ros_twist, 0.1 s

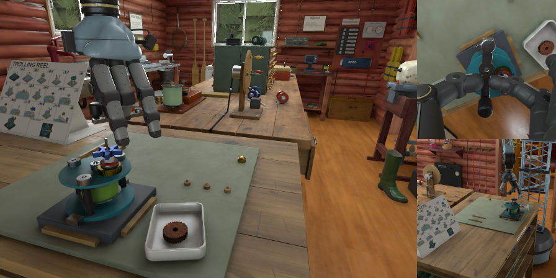R 832 -31 1089, 0 -1 -100, -83 56 -1, 6, tips 0 -16 158, 30 95 176, 0 13 160, -30 98 175. Camera 551 377 1223, 21 -91 -35, -97 -23 1

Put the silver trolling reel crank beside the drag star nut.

twist: {linear: {x: -0.011, y: 0.199, z: 0.002}, angular: {x: -0.05, y: -0.01, z: -0.15}}
gripper: {position: 0.000}
thumb: {thumb_x: 0.000, thumb_y: 0.000, thumb_z: 0.000}
index: {index_x: 0.000, index_y: 0.000, index_z: 0.000}
middle: {middle_x: 0.000, middle_y: 0.000, middle_z: 0.000}
ring: {ring_x: 0.000, ring_y: 0.000, ring_z: 0.000}
